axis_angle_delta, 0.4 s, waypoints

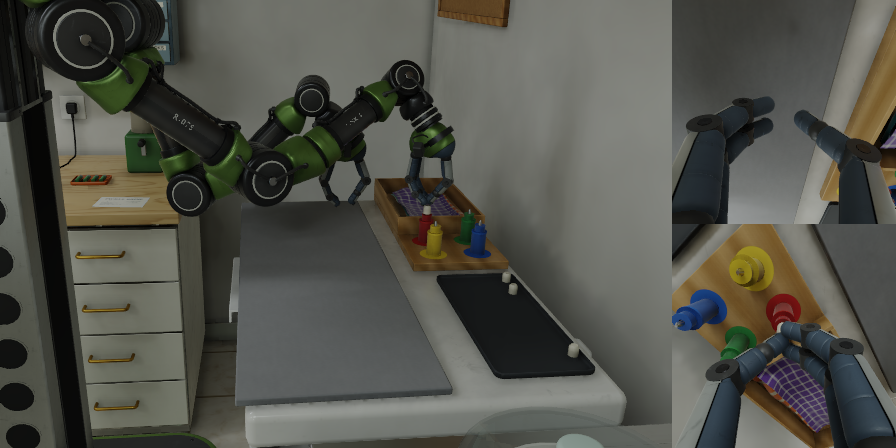R 687 4 116, 0 0 -100, -87 50 0, 0, tips 0 -4 145, 12 6 146, -12 4 147. L 530 122 80, 0 0 -100, 100 1 0, 19, tips 0 18 145, 12 -17 146, -12 -17 146. Base. Camera 342 -1245 513, 12 93 -34, 99 -12 2

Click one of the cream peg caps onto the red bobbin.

right position: -0.2 0.0 -0.4; thumb: 0.0 0.4 -0.3; index: 0.0 -0.3 -0.2; middle: 0.0 -0.5 -0.3
left position: 0.0 0.0 0.0; rotation: 1.00 0.00 -0.01 0.1; gripper: 1.9; thumb: 0.0 0.0 0.0; index: 0.0 0.0 0.0; middle: 0.0 0.0 0.0
base: 0.0 0.0 0.0
